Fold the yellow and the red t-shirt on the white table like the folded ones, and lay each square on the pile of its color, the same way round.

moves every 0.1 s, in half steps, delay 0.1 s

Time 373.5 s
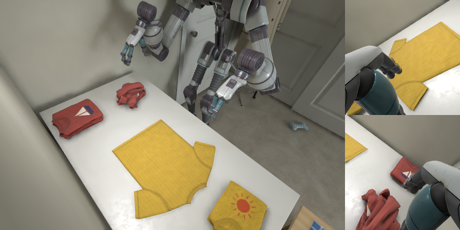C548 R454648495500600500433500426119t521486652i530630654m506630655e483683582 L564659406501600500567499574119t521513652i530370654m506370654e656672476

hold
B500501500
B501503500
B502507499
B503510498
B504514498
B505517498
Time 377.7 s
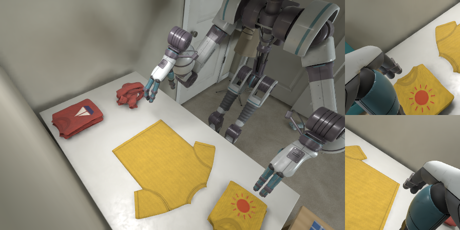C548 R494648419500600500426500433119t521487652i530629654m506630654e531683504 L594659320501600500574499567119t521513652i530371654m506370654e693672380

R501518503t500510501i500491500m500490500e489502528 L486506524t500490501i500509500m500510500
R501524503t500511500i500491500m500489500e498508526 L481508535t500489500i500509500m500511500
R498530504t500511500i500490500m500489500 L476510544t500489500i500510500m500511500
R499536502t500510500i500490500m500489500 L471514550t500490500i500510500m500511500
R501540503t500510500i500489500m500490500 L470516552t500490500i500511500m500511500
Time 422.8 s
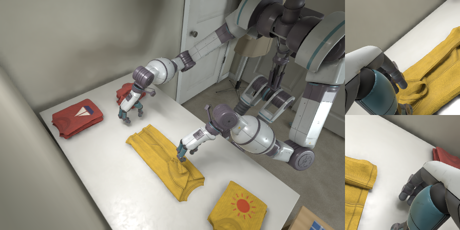C548 R454700425512599506414514451050t521523653i530593654m506593654e529670529 L524690359492600496587509549033t521469653i530416655m506416655e655689364

B508527472
B507522476
B505517482
B503512488
B502506494
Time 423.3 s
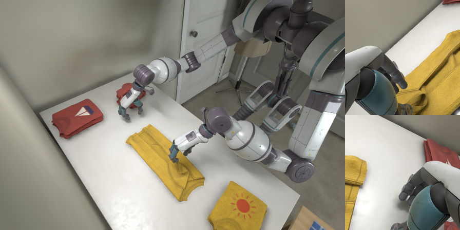C548 R453700430513599505410514459050t521523653i530593654m506593654e538670527 L517690358492600496591509541033t521469653i530416655m506416655e647689350

hold
hold
hold
hold
hold
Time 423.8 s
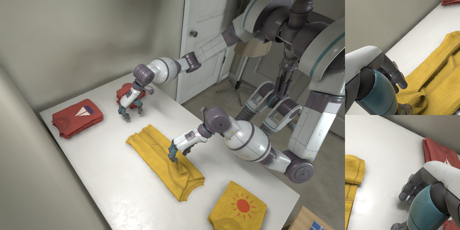C548 R453700430513599505409514460050t521523653i530593654m506593654e539670526 L516690359492600496591509540033t521469653i530416655m506416655e646689348

R504498497t500502500i500498500m500498500 Lt500501500i500499500m500499500
R506498496500498500500t500505500i500495500m500495500 L499500497500502500500
R512496493499494502500 L498498495500504500500
R518492486499490502500t500504500i500496500m500496500 L498498490500506500500
R525490481499488502500t500505500i500497500m500499500 L500496487501508498500
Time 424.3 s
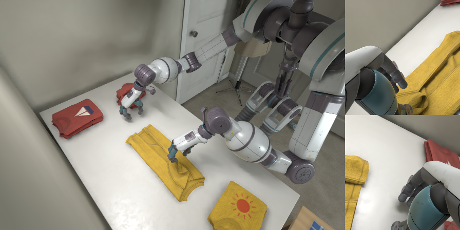C548 R455699429512599505410513457041t522527653i530589654m506589654e539671526 L516690358492600497592509538034t521469653i530415655m506415655e646689347

R530488479497486501500t500499500i500499500 L499496484501508498500
R537486474497484501500t499500500i500499500m500499500 L498496481501510498500
R544482470497480501500i500501500 L497496479499514497500
R549480464496478503500t500501500 L496496476499516497500
R553478461496476503500 L497496474501516498500
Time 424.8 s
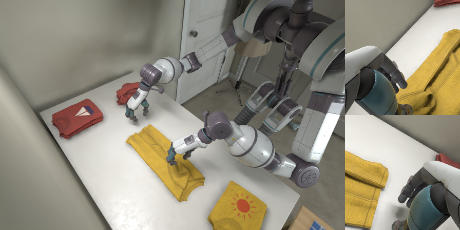C548 R463696423510599505417511445039t521528653i530587654m506587654e540671527 L516689353493600497595507530034t521469653i530415655m506415655e646686342

R555478460496474503500 L498496472501518498500
R553478459496472503500i500499500m500501500 L497494470501518498500
R553482459496472503500 L498496472501518498500
R552482459496472503500 L498496472501518498500
R552484459496474503500 L498496472501518498500
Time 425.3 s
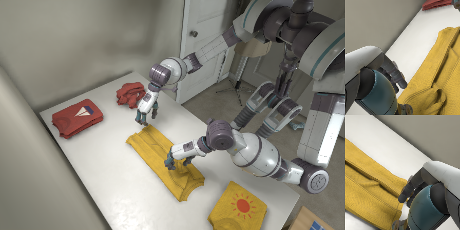C548 R479690411504600504434506425038t521529653i530587654m506588654e541672526 L515688345495600498599505512034t521469653i530415655m506415655e647680333

R549486459496474503500 L498496472501518498500
R548490461497472501500 L500498473501518498500
R545492462497472501500 L501498471501516498500
R545496462495474502500 L502498474501516498500
R544496461495474502500 L502500474500518496500
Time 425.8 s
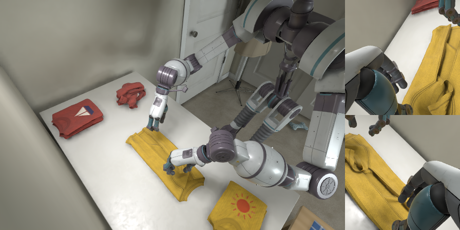C548 R492687400501600502456502410038t521529653i530587654m506588654e540672523 L515687338497600500600503496034t521469653i530415655m506415655e648675326

R544498461497472501500 L501498476500518496500
R542500460500472500500 L501500476501518498500
R539500461501472498500 L502500474501518498500
R539500461501472498500 L503500475501518498500
R539500461498474499500 L503500477500518500500
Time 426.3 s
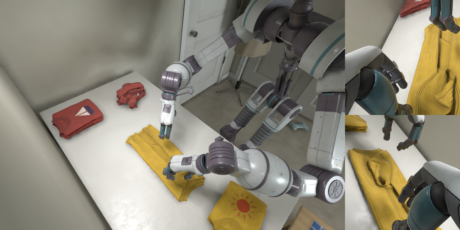C548 R503686389499600501480500402038t521529653i530587654m506588654e538672517 L516686331500600500598500479034t521469653i530415655m506415655e647669320

R539502461498474499500 L504502478500518500500
R536500462501472498500 L504500478500516500500
R536500460501472498500 L504502478500518500500
R534502459498474499500 L504504478500518500500
R535504461498474499500 L505504476500518500500
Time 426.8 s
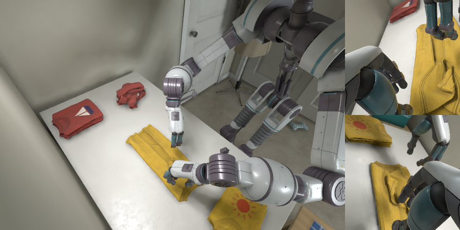C548 R514686379500600500506500400038t521529653i530587654m506588654e535671508 L517687325500600500593500463034t521469653i530415655m506415655e647665317

R535500461500472500500 L505502476500518500500
R532500462500472500500 L504502478500518500500
R530502461501472498500 L504504478500518500500
R528502460501474498500 L506504478500518500500
R529502459500474500500 L506504478500516500500
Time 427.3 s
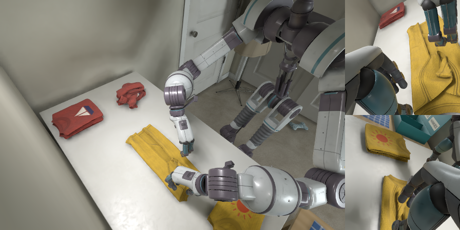C548 R522687368500600500531500405038t521529653i530587654m506588654e533669497 L518688318499600500585500448034t521469653i530415655m506415655e646662314

R528504460500472500500 L508506479501516498500
R526502461498472499500 L508504479501518498500
R525504463498474499500 L506504478500518500500
R520504468500478500500 L507506481500516500500
R519502469500478500500 L508506484500514500500
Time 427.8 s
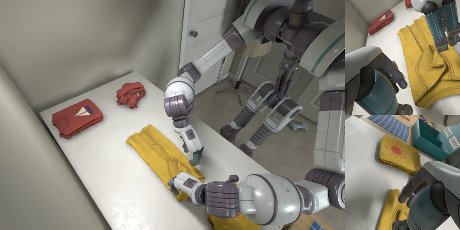C548 R530688358500600500554500416038t521529653i530587654m506588654e532666484 L520689313500600500576500435034t521469653i530415655m506415655e645659312

R517504475500482500500 L504504487500512500500
R513504478500484500500 L504504488500510500500
R508502484500488500500 L504502491498508499500
R507500486500490500500 L504504493498506499500
R506502492 L502502496
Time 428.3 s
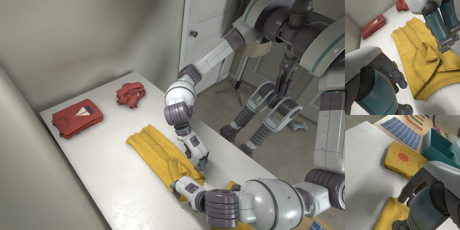C548 R533689352500600500566500425038t521529653i530587654m506588654e532663475 L522690309500600500569500427034t521469653i530415655m506415655e643658311

R503502495500496500500 L501502498500502500500
hold
hold
hold
R504502497 L499502506
R506506492 L496504512
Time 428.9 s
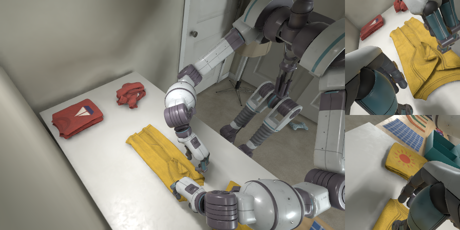C548 R534689351500600500568500427038t521529653i530587654m506588654e532663473 L522690309500600500568500426034t521469653i530415655m506415655e643657311

R510512485 L493510519
R513516482 L489516523
R514522480 L487520527
R513524482 L489522526
R512526484 L490524524
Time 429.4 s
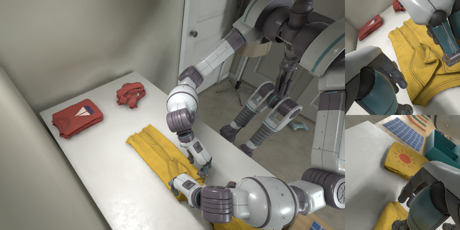C548 R537692347500600500568500427038t521529653i530587654m506588654e534663470 L520694314500600500568500426034t521469653i530415655m506415655e642659313

R512528486 L492526521
R510528489 L492528516502500501500
R506530492498500499500 L493530514
R504532495 L496532512502500501500
R504532497498500499500 L498532508
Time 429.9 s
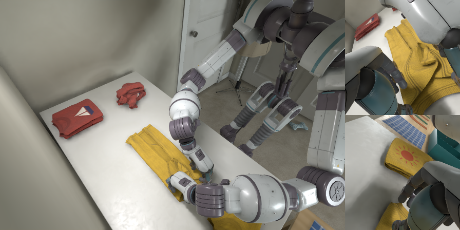C548 R539700343500600500568500427038t521529653i530587654m506588654e537666468 L518701319500600501568501426034t521469653i530415655m506415655e641663316

R501532498 L498532504501500503500
R500530500498500499500 L499530502
R500522500 L500524500
R500512500 L500514500
R500510500
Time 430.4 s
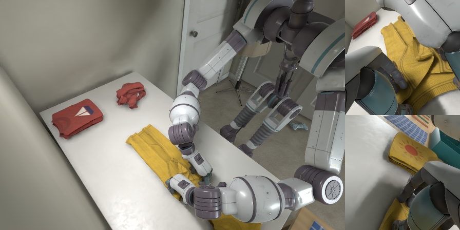C548 R540707343501600499568498427038t521529653i530587654m506588654e539668469 L517708321498600501568502426034t521469653i530415655m506415654e641666318

hold
hold
R496508503i500499500m500499500 L497510501t500498500i500501500m500501500
R496508505t500504500i500495500m500496500 L496508505t500495500i500505500m500505500
R493508505 L493508505
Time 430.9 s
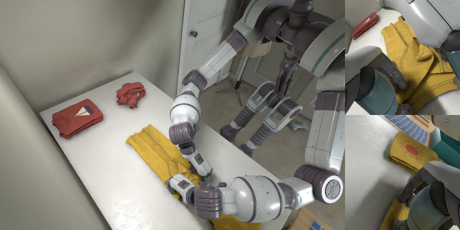C548 R540708343500600499568499427037t521530653i530586654m506587654e539668469 L517709321498600502568503426032t521469653i530417654m506416654e641666318

R493508505t501503500i500495500m500496500 L493508505t500496500i500504500m500504500
R493506505t501503500i500495500m500496500 L494508504t500496500i500504500m500504500
R493506505t501502501i500495500m500496500 L494508504i500503501m500503501
R493506505i500495500m500496500 L493506505t500496500i500503501m500503501
R493506505t501502501i500495500m500496500 L493508505t500496500i500503501m500503501
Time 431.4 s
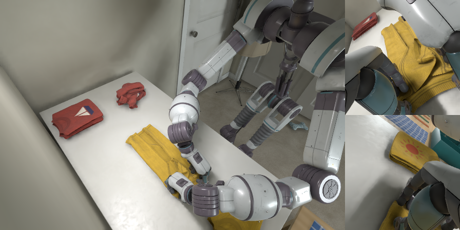C548 R538708344500600499568499427023t521536653i530578655m506581654e539668470 L515709323498600502568503426017t522463653i530425654m506424654e640666319

R493506505t500503500i500495500m500495500 L493508505t500496500i500504500m500504500
R493506505t500503500i500494500m500495500 L496506505t500495500i500504500m500504500
Rt500502501i500494500m500495500 L496508503t500495500i500504501m500504501
Rt500502501i500494500m500495500 Lt500495500i500503501m500504501
Rt500502501i500493500m500495500 Lt499494499i500504500m500504500
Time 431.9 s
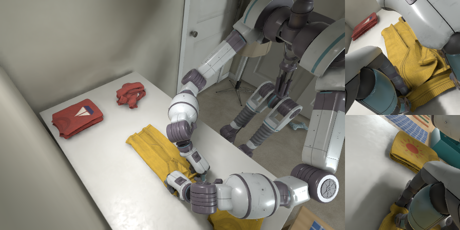C548 R537707345500600498568499427010t521542653i530571655m506574654e539668471 L514709324498600501568502426005t522458654i529433655m506431654e639666320

Rt500504500i500493499m500495500 Lt499493499i500506499m500505500
Rt500505500i500491499m500495500 Lt500497499m500505500
Rt500504500m500494500 Li500501500m500506500
Rt500501499i500497499m500494499 Lt500491498i500504499m500502499
Rm500493499 Lt501481494i500510496m500504497
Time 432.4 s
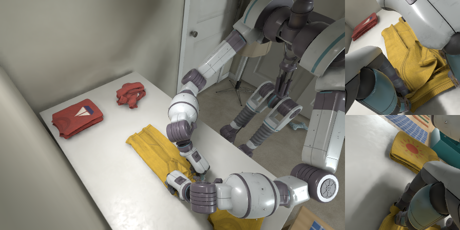C548 R537707346500600498568499427002t521544654i530565655m506567655e539668471 L514708324498600501568502426002t522458654i530436655m506436655e638666320

Rt501508498i500495498m500498498 Lt502472490i499517493m501507495
Rt502518495i499489496m500497498 Lt503470489i499518492m501508496
Rt503526491i499483493m501495496 L501508498
Rt504528490i499481492m501494497
Rt504527490 Lt502471489
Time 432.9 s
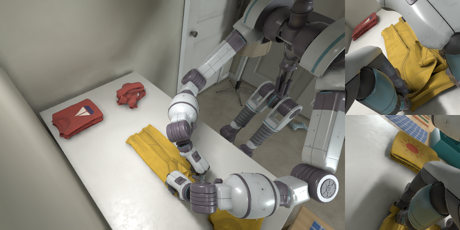C548 R537707346500600499568499427000t520546653i530565655m506563653e539668471 L514708324498600501568502426000t522455654i531436655m506438653e638666320

R500506500 Lm500506497
Rm500494497
Ri494484493
R500504500 L500506500i497519492
R497496501 L499498502
R496484503i495483492 L496486503499500497500t502471489
R493468505502500501500 L492472507m501506497
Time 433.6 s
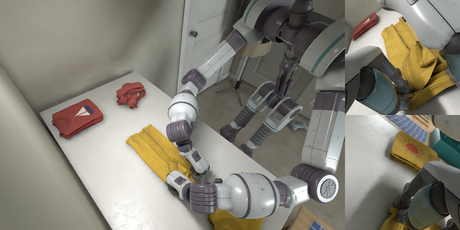C548 R537707346501600499568499427000t520548653i533563655m506563653e538668471 L514708324498600501568502426000t522454654i535438655m506439653e638666319

R490460511i497482492 L489460513496500498500i493516493
R488458514m501493497 L488458516
R487462518499500497500 L488460516497500496500
R484462519497500496500 L484462519497500496500
R483464521497500496500 L481462520497500496500i494517492
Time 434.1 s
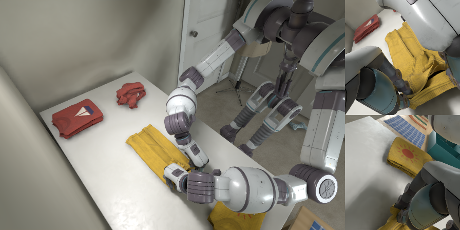C548 R534697349500600499568499427000t518548653i530564655m506564654e535665473 L511699328500600499568499427000t521453653i534438655m507438654e634664318

R482464522497500496500 L481466524497500496500
R482470522 L482468522497500496500i497519492m500508496
R484478519499500497500 L487478518
R490488511 L490486511
R497496505 L496496505t508471489
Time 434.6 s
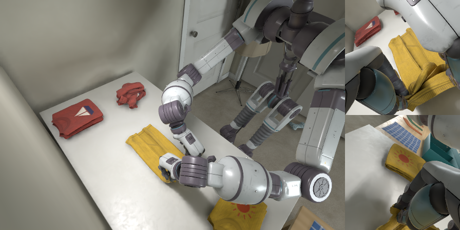C548 R530688354503600496568495427000t518548653i530564655m506564654e532664478 L507689333503600497568495427000t516454653i527436655m506437654e627661318

hold
hold
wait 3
R500502500
hold
hold
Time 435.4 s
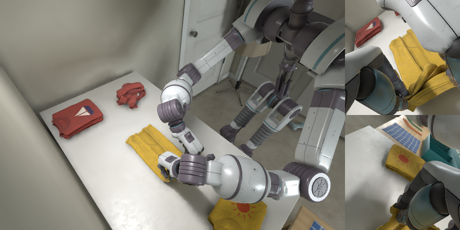C548 R529688355503600497568495427000t518548653i530564655m506564654e531663478 L506689334503600497568495427000t516454653i527436655m506437655e626661318

hold
R498498504 L499498502498500499500
R497494505498500499500 L497494505
R493488510 L493488510498500499500
R490482515497500496500 L488482514496500498500
R486476520497500496500 L484476519497500496500
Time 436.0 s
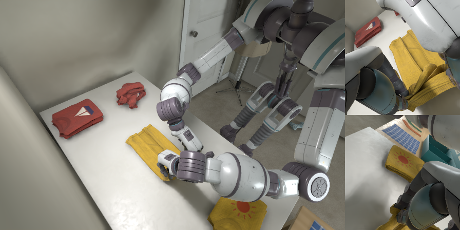C548 R528686356504600496568494427000t518548653i530564655m506564654e531663479 L505687335504600495568494427000t516454653i527436655m506437654e625660318

R481472524495500496500 L480472526497500496500
R476470531495500496500 L476470531495500496500
R472468535495500496500 L472466535494500495500
R470470539494500495500 L470470539494500495500
R467474540495500493500 L467474540494500495500
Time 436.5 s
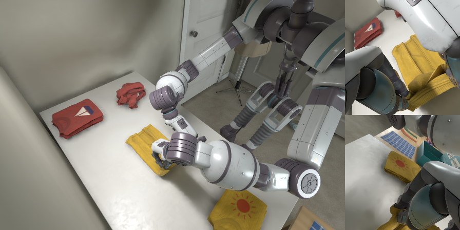C548 R522678364508599491567488427000t518548653i530564655m506564654e529662485 L499679342508599491568488427000t516454653i527436655m506437654e616657320

R464480540495500493500 L466478541494500495500
R464478540493500492500 L464478542492500494500
R463484544493500492500 L463482544493502492500
R460488545493500492500 L462486546493500492500
R460496545491500491500e497498538 L462494546490500493500
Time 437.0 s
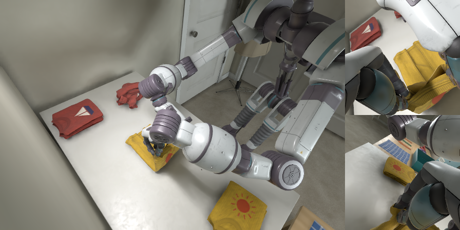C548 R514673374514598485566480428000t518548653i530564655m506564654e527662494 L491674352514598485566480428000t516454653i527436655m506437654e601653325

R463502544491500491500 L463502544488500492500
R463510544491500491500 L463510544489500490500
R463520544489500490500 L460518545489500490500
R463524544489500490500 L460524545488500492500
R464526542491500491500 L463524544488500492500
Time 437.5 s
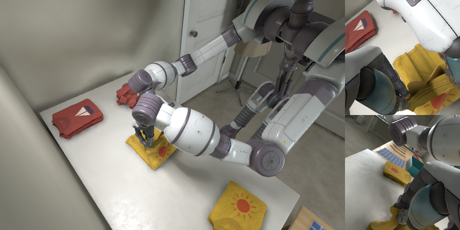C548 R504674386522595476564468431000t518548653i530564655m506564654e528663504 L481675364522595476564467431000t516454653i527436655m506437654e586648334

R464528540489500490500 L466526541489500490500
R464530540489500490500 L467526540489500490500
R467532540490500488500 L467532540488502492500e456480541
R468534538490500488500 L467536540488502492500e455468532
R469538536489500490500 L468538538489500490500e457468537
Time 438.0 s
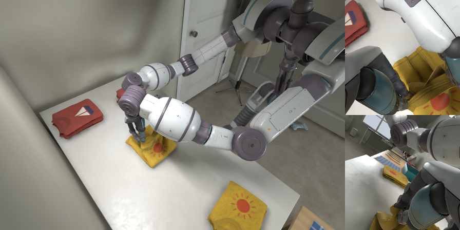C548 R494682397532588466560453435000t518548653i530564655m506564654e531666510 L471683376532588466560453435000t516454653i527436655m506437654e573643346

R470540534489500490500 L470538534489500490500
R473544531491500491500 L472542535488500492500
R475542528491500491500 L473542531490500493500
R477540524491500491500 L476540526490500493500
R481536520492500494500 L481536520492500494500
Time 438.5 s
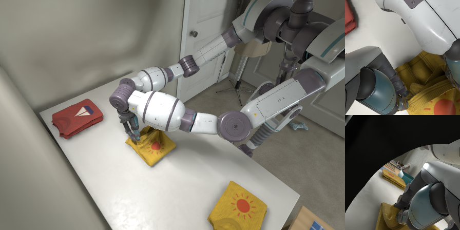C548 R487692405539582458555442440000t518548653i530564655m506564654e533668510 L464693384539582458555443440000t516454653i527437655m506437654e562637360

R486530515494500495500 L486530515494502495500
R490524511495500496500 L489524513495502497500
R495516506 L491516509496500498500
R496510505500500500500 L496512505498500499500e491488509
hold
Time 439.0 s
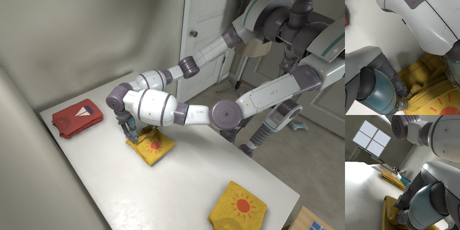C548 R484699409544577453552436444000t518548653i530564655m506564654e534669508 L461700387543577453552436443000t516454653i527437655m506437654e556634371

R500502500
L502502501500500500500
hold
hold
hold
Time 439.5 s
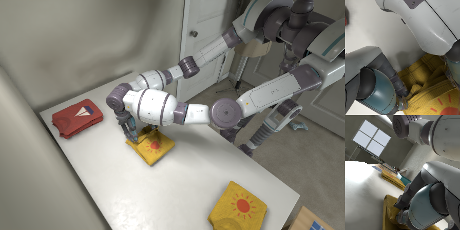C548 R484700409543577453552436443000t518548653i530564655m506564654e534669508 L460701387543577453552436444000t516454653i527437655m506437654e556633371

Rt505520492i498486494m500496497 Lt507476491i502515494m501505497
Rt504500498i499505499m500511500 Lt506496498i502496500m500489500
Rt503478501i500522501m500529502 Lt505520500i502476501m500473501
R500502500t504472502i501533500m500532502 Lt504530501i501467499m500470501
Rt501471501m500522500 Lt501530501i500470499m500479500
Rt500485500 Lt500514500i500485499m500489499
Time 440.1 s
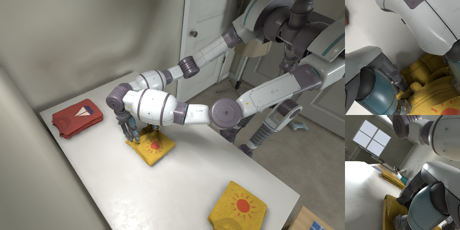C548 R484700409543577453552436443035t521532653i530584656m505589656e534669508 L461701387543577453552436444034t521469654i530416656m506413655e556633371

Rt500494499
Rt500499500 Li500501500
Lt500499500i500501500
hold
L501502498
R501500498
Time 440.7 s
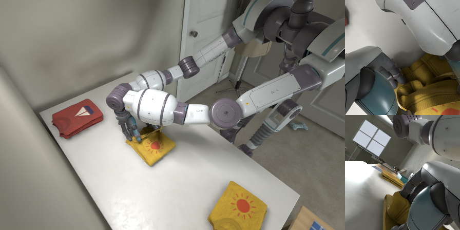C548 R484700409543577453552436443060t521517653i530598655m505598654e534669508 L461701387543577453552436444060t521482654i530402655m506402654e556633371

hold
hold
R500502500 L500502500
hold
R501502498 L503502499
hold
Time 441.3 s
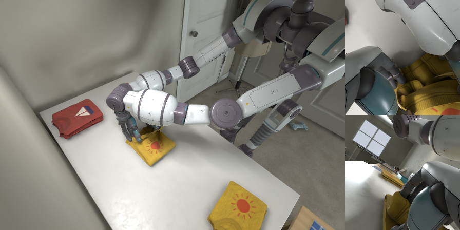C548 R484700409543577453552436443060t521517653i530598655m505598654e534669508 L461701387543577453552436444060t521482654i530402655m506402654e556633371

L501500498502500501500
R502500501503500504500 L501498498505500504500
R503496499509500509500 L502496496509500509500
R504492495515500514500 L504494495514500512500
R505490494519500516500 L505492494519500516500
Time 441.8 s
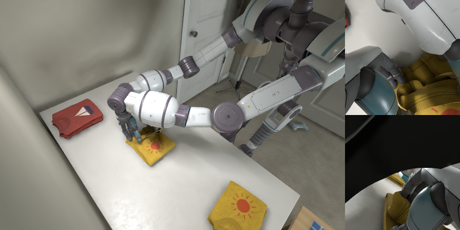C548 R484701409541580455554439442060t521517653i530598655m505598654e534669509 L461701387541580455554440441060t521482654i530402655m506402654e558635367

R504492495520500519500 L506492492520500519500
R504492495520500519500e485484522 L506492492522500520500
R505490494520500519500 L505492494522500520500
R504490495522500520500 L505494494522500518500
R505490494522500520500 L505492494522500518500
